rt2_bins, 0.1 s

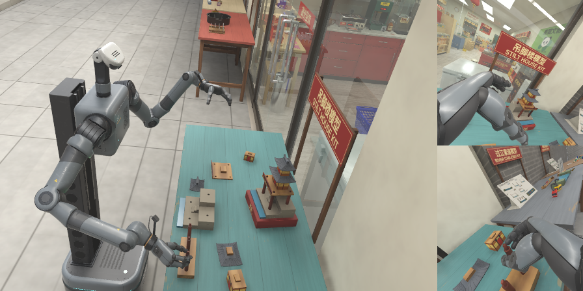R 512 -489 118, 80 38 -46, 43 -90 0, 23, tips 17 27 124, 25 67 125, 6 67 125, -13 40 67. L 566 297 419, 26 -88 -41, -97 -22 -13, 96, tips 17 13 122, 29 -106 123, 6 -107 125, -18 -107 121. Base. Camera 561 -1429 1273, 2 84 -55, 99 5 11

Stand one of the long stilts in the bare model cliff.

0 128 128 127 128 128 128 215 128 129 128 128 126 128 128 126 128 128 128 128 128 128 128 128 128 128 0 128 128 128 128 128 128 128 128 128 128 128 128 128 128 128
